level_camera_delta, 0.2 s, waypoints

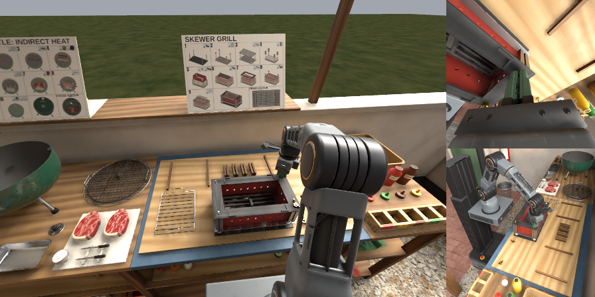R 247 546 504, 0 100 0, 50 0 86, 3. Base. Camera 718, 0 63 77, 100 0 0

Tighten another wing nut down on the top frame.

R500500500500543500497
